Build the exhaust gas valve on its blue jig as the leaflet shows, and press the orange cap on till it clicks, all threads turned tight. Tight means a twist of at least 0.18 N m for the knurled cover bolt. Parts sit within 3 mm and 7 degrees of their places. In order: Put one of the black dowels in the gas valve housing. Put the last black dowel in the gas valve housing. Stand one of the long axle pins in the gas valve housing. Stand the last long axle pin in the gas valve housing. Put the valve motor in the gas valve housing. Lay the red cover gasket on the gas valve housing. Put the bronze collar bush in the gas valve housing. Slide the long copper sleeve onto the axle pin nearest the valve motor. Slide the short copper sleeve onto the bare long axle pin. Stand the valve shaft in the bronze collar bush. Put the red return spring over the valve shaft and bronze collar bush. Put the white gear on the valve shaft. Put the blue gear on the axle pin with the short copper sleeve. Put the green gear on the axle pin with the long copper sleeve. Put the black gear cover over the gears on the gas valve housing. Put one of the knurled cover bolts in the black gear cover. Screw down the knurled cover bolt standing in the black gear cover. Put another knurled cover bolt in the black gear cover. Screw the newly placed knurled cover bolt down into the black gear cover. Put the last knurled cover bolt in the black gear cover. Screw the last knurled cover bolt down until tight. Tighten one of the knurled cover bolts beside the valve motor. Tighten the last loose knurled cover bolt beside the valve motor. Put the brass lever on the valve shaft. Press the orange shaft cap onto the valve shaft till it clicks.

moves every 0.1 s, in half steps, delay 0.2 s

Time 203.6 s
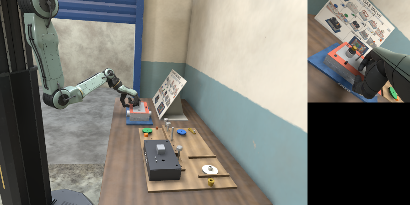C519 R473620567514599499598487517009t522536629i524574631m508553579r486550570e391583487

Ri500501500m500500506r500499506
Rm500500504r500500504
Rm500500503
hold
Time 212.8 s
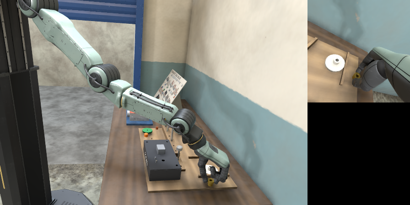C519 R564627408503600500599497484009t519534649i521572650m508553587r486549577e457545444

R494456506m500500496r500500497
R486450517500498500500t501510498m500500496r500501497
R482448524
R479448529500498500500i501489497m500500496r500501497
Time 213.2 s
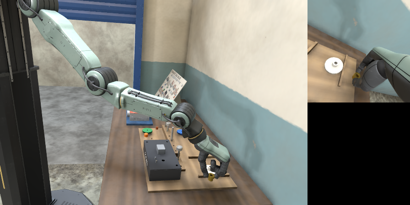C519 R563620409504600500599496484008t519535648i522572650m508553582r487549573e454549445

R469456540
R459464553502496501500m500500497r500501497
R454466561
R448468572501496503500
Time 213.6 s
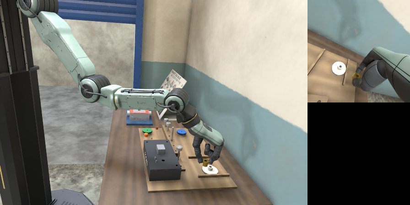C519 R557609417504600499599496485009t519535649i521572650m508553578r486550570e446558450

R439474585501494503500m500501499r500501499
R434480594502494501500
R432486602502494501500
R431490603501492503500
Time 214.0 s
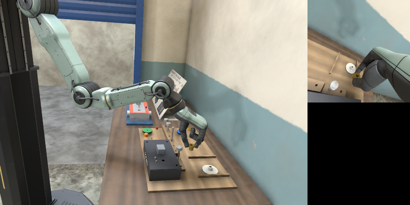C519 R545603433504600499599496489009t519535649i521572651m508554576r486551568e435568459

R432494606501492503500
R435498608501494503500
R435502608501494503500
R437502609501492503500
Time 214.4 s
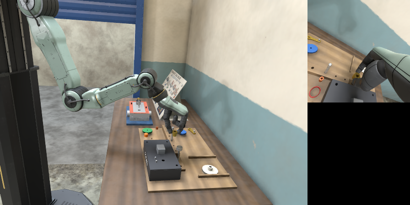C519 R530600456505600499600495493009t519535649i521572651m508554576r486552567e421576469

R439504610502492501500
R440504611502492501500
R442504612501492503500
R446504614501492503500
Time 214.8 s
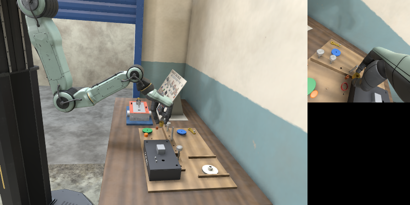C519 R516601480505600499600495498009t519535649i521572651m508554576r486552567e407581477

R447506615502494501500
R450506614502494501500
R450504614502492501500
R454504616503492502500
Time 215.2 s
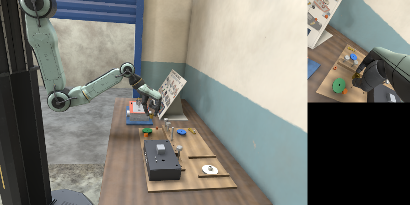C519 R504602505504600499600496503009t519535649i521572651m508554576r486552567e397583481

R455504617503492502500
R460506617502492501500
R462506618502492501500
R465514611502492501500
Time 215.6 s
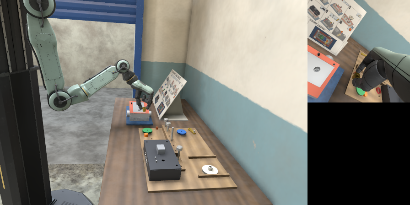C519 R494603530504600500600496508009t519535649i521572651m508554576r486552567e395583483

R471522601502494501500
R480530573502496501500
R489534540
R497524514
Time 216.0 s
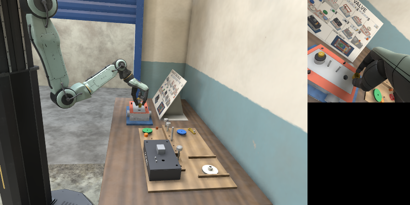C519 R488606553504600500599496512009t519535649i521572651m508554576r486552567e397582489

R499510502
hold
hold
hold
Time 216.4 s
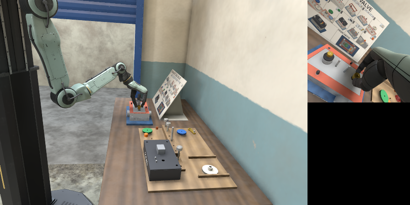C519 R487611557504600500599496513009t519535649i521572651m508554576r486552567e397582490

hold
hold
R501498498
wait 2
R500508500t502511497i501490497
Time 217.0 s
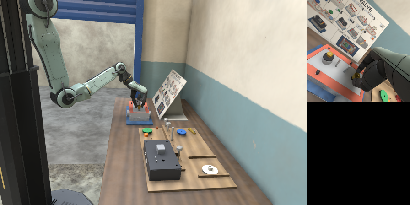C519 R487611557504600501599496513009t519535649i521572651m508554576r486552567e397582490

R503516499
R503518499
R500514500
R500508500
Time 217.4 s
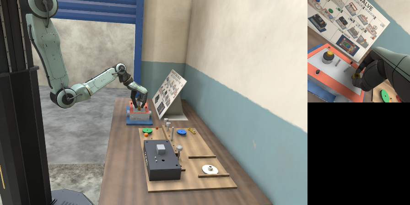C519 R487613556504600501599496513009t520535649i521572651m508554576r486552567e397582490

hold
hold
R498500499t501508498i501493498
Rt500503499i500497499
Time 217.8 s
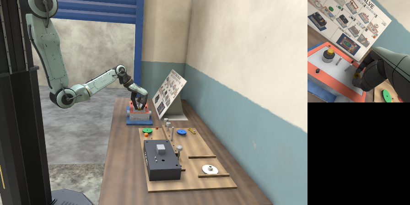C519 R487615557504600501599496513009t520535649i521572651m508554576r486552567e397582490

R500500500t500499500i500501500
hold
Rt500499500
Rt500499500i500501500
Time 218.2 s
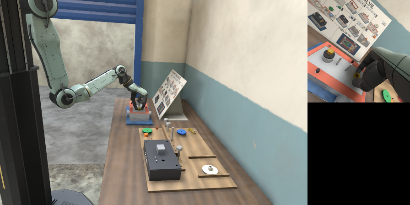C519 R487615556504600501599496513011t520534649i521573651m508554576r486552567e397582490

Rt500497500i499503500
Rt500494500i499508499m500499503r500499503
Rt500495500i499508499m500497505r500499506
Rt500498500m500499509r500499506
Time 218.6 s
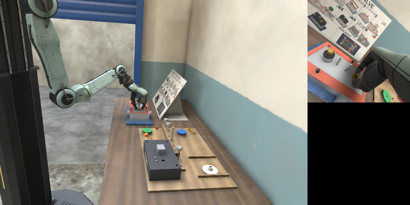C519 R487615557504600501599496513013t520532649i521575651m508554576r486552567e397582490

Rt500501500i500502500m500500507r500499507
Rt500502500m500500505r500499506
R500496500m500499504r500498505
R499480497m499500503
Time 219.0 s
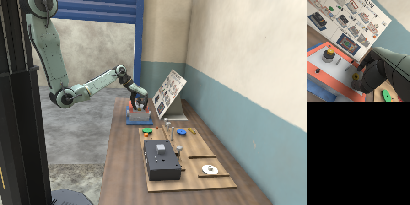C519 R487615557504600501599496513020t519528649i520583650m508552584r487550575e397582490

R501462489500504500500
R510458462500514500500m500501502
R519464433500526500500
R525476406500536500500
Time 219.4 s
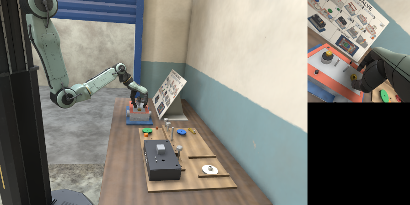C519 R487610555504600501599496512019t520530649i520583650m508552588r487548580e397582490

R528488388500544500500
R531496380498546499500
R531500378497546501500
R532500381497546501500
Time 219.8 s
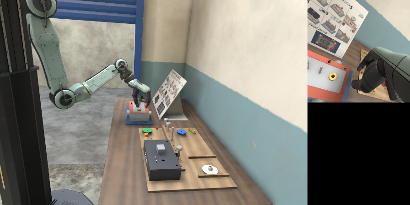C519 R492605536504600501599496486019t520530649i520583650m508552590r487548580e397582487

R532502381498548499500
R532502381498548499500
R532500381497546501500
R531500378496546500500
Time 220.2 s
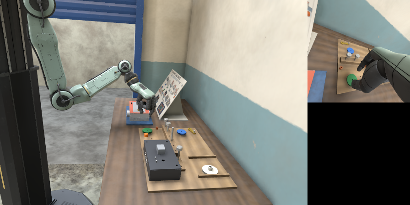C519 R499605510504600499588496453019t520530649i520583650m508552590r487548580e397582484

R531500380497546498500
R532500381497546498500
R533500379497548501500
R533500379497548501500
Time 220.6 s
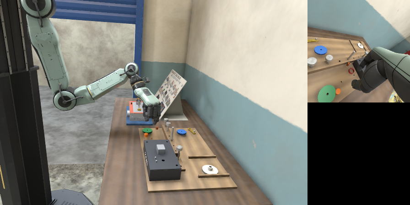C519 R505605484503600498567496426019t520530649i520583650m508552590r487548580e403582483

R532502381497546501500
R528504388497542498500
R526506400497538498500
R520512427497530501500
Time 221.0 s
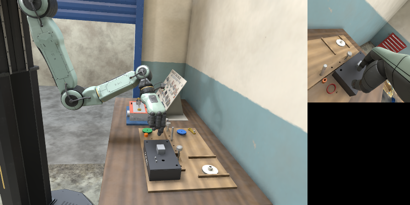C519 R512605457501600497538497407019t520530649i520583650m508552590r487548580e415579480

R513516452497520501500
R505512478
hold
hold
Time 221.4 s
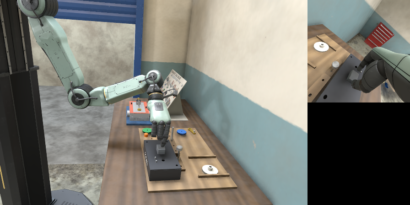C519 R516607440500600496516496401019t520530649i520583650m508552590r487548580e424575476

R500500500
Rt500498500i499502500
Rt500494500i499506500
R500502500t500491500i499508500
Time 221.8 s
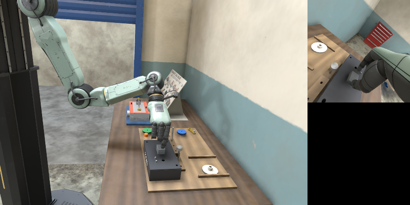C519 R516608440501600495515495401019t520530649i520583650m508552590r487548580e424575476

R499514502
R498528499
R498530495i500501500
R499522493
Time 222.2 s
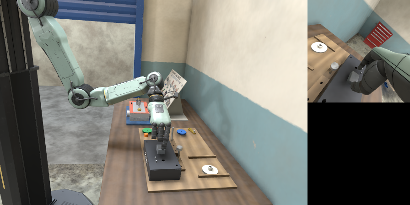C519 R516609440501600495515495401031t519522649i519590650m508552590r487548580e424576476

R501512489
R502504485
R503500483
R503498483t500502500
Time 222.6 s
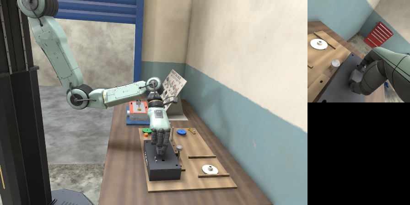C519 R516614438501600495515495401033t519520649i519591650m508552590r487548580e423576476

R501490494
R499482506t500503500
R499474511
R499470506500502500500t500501500
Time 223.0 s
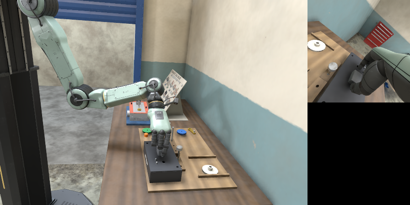C519 R517613435501600495515495401033t519519649i519591650m508552590r487548580e424576475

R501480503
R500494500500500500500t500499500
hold
hold
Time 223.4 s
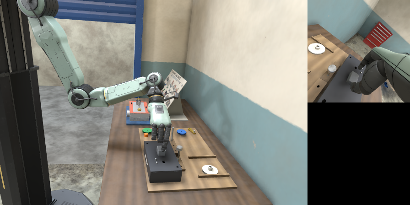C519 R517608437501600495514495401032t519521649i519591650m508552590r487548580e425575475

R502486517499500497500t500502500i500498500
R504474539501500494500t500506500i500495500
R507480573501500487500t500509500i501492500
R511498600502502480500t500510500i501490500
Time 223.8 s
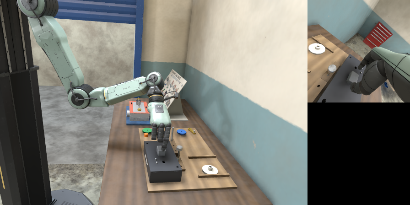C519 R517607438502600495515494401032t519521649i519591650m508552590r487548580e424575476

R512514614503502479500t500511500i501489500
R512528614503502479500t500502499i500497499m500500499
R512546601502500480500t500499500i500499500m499500500
R510558581502500485500t500501500i500498500
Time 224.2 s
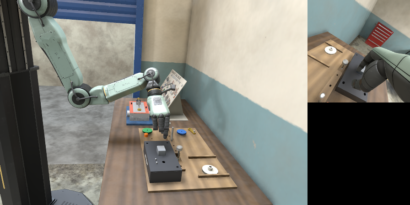C519 R520605458515599495513493401015t520532649i520580650m508552590r487548580e421577482

R505556549503500490500
R502544522t500501500i499500500
R500526504t500504499i500496499m500500499r500500499
Rt500501500i500499500m501500500r500501500
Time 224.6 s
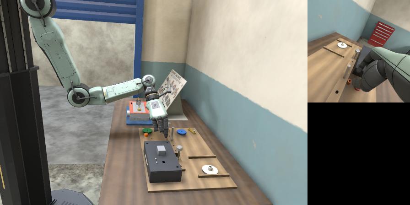C519 R522616476526596496511492401011t520534649i521577650m507552589r487548580e417578486

Rt500501500
Rt500504499i500496499m500500499r500500499
R502502501t500500501i500500501m500500501r500499500
R508514502496504500500t500501500i500499500m499500500
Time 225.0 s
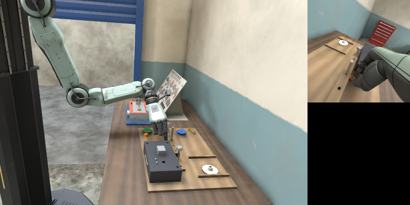C519 R522620476527596497512493401009t520536648i521576650m508552589r487549579e417578486

R514526503494506499500t500504499i500496499m500500498r500500499
R512528502496504500500t500499500i500501500m500501500r500501500
R507522499t500498501m500500501
R504516500498502499500r500500501
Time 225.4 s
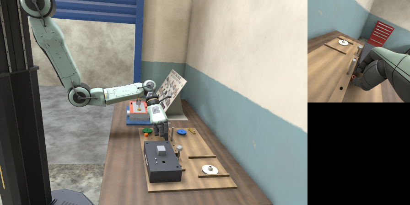C519 R524623477527596494509491401005t520538648i521573650m508552589r487548579e419577487

R503514499t500499500
hold
R500504500
R500502500
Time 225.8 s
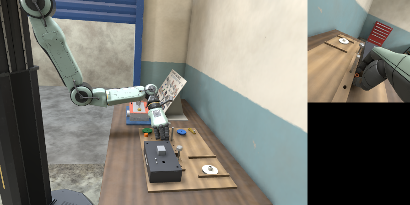C519 R525627477527596492508489401008t519536649i521575650m508552590r487548579e420576488

hold
Rt500501500i500499500
Rt500505500i500495500
hold
Rt501504500i501495500
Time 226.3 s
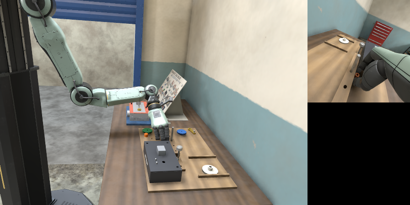C519 R525627476527596492508489401008t519537648i521575650m508552590r487548580e420577488

Rt501504500i501495500
Rt501500500i500499500
Rt501504499i501495498m500500499r500500499
Rt501507498i501493497m500500496r500500496
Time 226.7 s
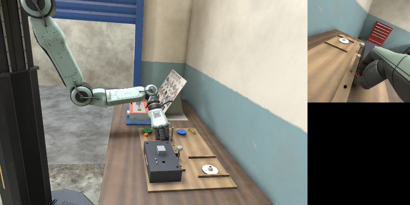C519 R525627476527596492508489401002t519541649i522570651m508552590r487548580e420577488

R500496500
R500482500m500500496r500500496
R499464502500498500500t500505499i500497500m500500496r500500497
R497452510500494500500m500500496r500501497
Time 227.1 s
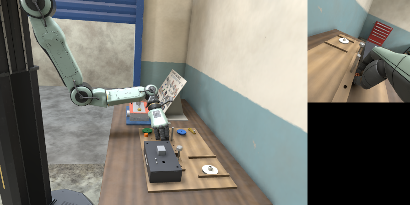C519 R525627476527596492508489401000t519541649i522569650m508552586r487548576e420577488

R489448524500488500500t501504499
R476450555500472500500t501504499i501495498r500501499
R464456585500456500500t501505499i501494498m500500499r500501499
R455464601500448500500t501507498i501494498m500501498r500501498
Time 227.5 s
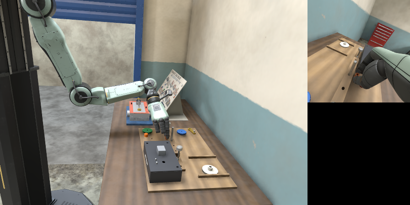C519 R524617479527596493513489401001t519541649i521570651m508553582r487549573e419577488

R452470606500444500500t501508498i501494498m500501497r500501498
R453476609500442500500t501509498i501493498m500500497r500501497
R453478609500442500500t501509497i501492497m500500497
R453478609502442501500r500501498
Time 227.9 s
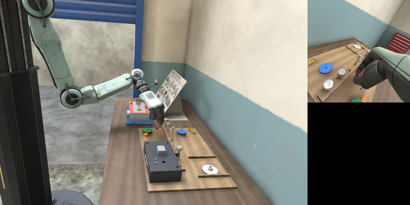C519 R515609500528596503547489413001t519541649i522569650m508554580r486551571e406581488

R455478610502442501500m500501498
R454478612502442501500
R454478612502442501500
R456476611502442501500
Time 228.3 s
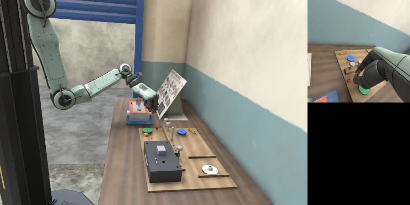C519 R505604525524596514580488441001t519542648i522569650m508554577r486552568e397582486

R456476611502442501500
R456478613503440502500
R455482610503442502500
R460492601502448501500
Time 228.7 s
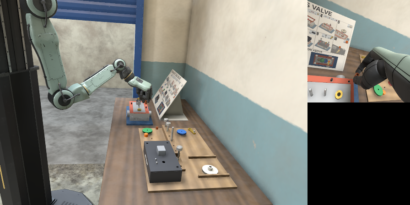C519 R495599549516596522597489480001t519542648i522569650m508554576r486552568e396582487

R465504588502454501500
R479516559502470501500
R491526529502484501500
R494520510
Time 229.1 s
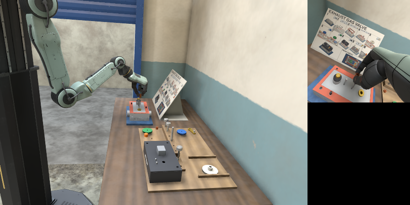C519 R486597571506596526598489519001t519542648i522569650m508554576r486552568e398582491

hold
Rt501507498i501493498r500500499
Rt501505499i501496499m500499501r500499500
R502502501502500501500t501504499i500497499m500499503r500499502
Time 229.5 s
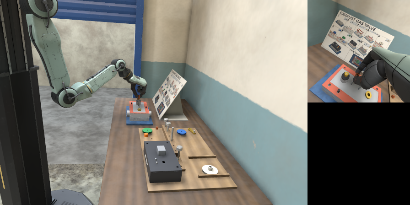C519 R484600575503596527596489525001t519542648i522569650m508554576r486552568e398582491

R503506499503500502500m500499504r500499504
R503510499503500502500
R500512500m500500502r500499502
R500512500
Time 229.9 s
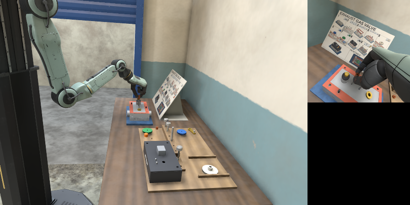C519 R484601575503596528596490525001t519541648i521570650m508553579r487551570e398582491

hold
hold
hold
R500514500
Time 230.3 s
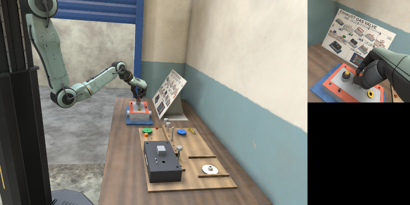C519 R484603575502596529596490525001t519541648i521570650m508553581r487550572e397582490

R500530500
R498540499
R498538499
R500530500
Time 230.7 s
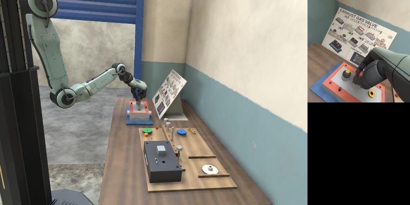C519 R484606575502596529596490525001t519541648i521570650m508553581r487550572e397582490

R500520500
hold
hold
hold
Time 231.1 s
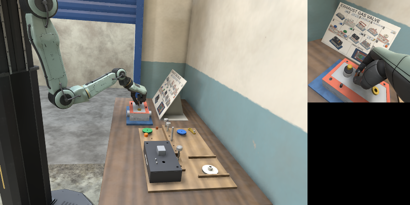C519 R484613575502596529596490525001t519541648i521570650m508553581r487550572e395582488

R500500500
Rt500503499i500497499m500500501r500500501
Rt500501500i500499500
Rt500499500i500501500m500500499r500500499
Rm500500499r500500499
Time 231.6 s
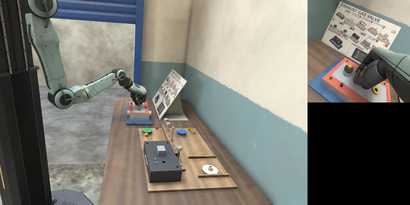C519 R484613575502596529596490525001t519541648i521570650m508553581r487550572e395582488

Rt500499500i500501500
Rt500499500i500501500
Rt500497500i499503500
Rt500494500i499507500m500500502r500499503
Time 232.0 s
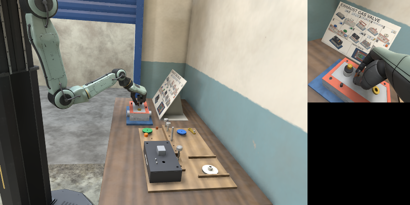C519 R484613575502596529596490525003t519540649i521571650m508553581r487550571e395582488

R501496498m500498504r500499505
R501472498m500498505r500499506
R502446497500504500500m500499504r500500505
R508434482497516501500i500501500m500500503r500500503
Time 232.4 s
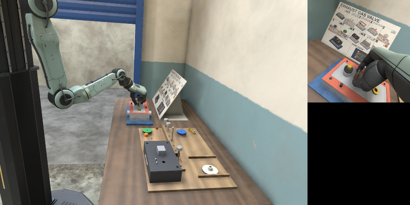C519 R484612575502596529596490525011t519534649i521577650m508552584r487549575e395582488

R516440463495530502500m500500503
R527460444493544501500m500501502
R535484433488556500500m500501502
R538502427486562504500
